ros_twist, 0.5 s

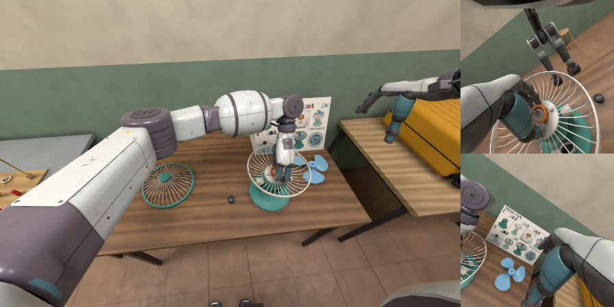R 551 -497 414, 0 0 -100, 100 0 0, 119, tips 21 -14 152, 30 130 154, 6 130 155. L 533 -225 193, 0 -2 -100, 100 2 0, 43, tips 22 -26 153, 34 -90 154, 9 -89 155. Camera 169 -6 759, 64 -5 -77, -7 -100 0

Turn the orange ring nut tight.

right_twist: {linear: {x: 0.000, y: 0.000, z: 0.000}, angular: {x: 0.00, y: 0.00, z: 0.00}}
right_gripper: {position: 0.119}
right_thumb: {thumb_x: 0.000, thumb_y: 0.000, thumb_z: 0.000}
right_index: {index_x: 0.000, index_y: 0.000, index_z: 0.000}
right_middle: {middle_x: 0.000, middle_y: 0.000, middle_z: 0.000}
left_twist: {linear: {x: -0.001, y: 0.000, z: 0.001}, angular: {x: 0.00, y: 0.00, z: -0.74}}
left_gripper: {position: 0.028}
left_thumb: {thumb_x: 0.000, thumb_y: 0.000, thumb_z: 0.000}
left_index: {index_x: 0.000, index_y: 0.000, index_z: 0.000}
left_middle: {middle_x: 0.000, middle_y: 0.000, middle_z: 0.000}
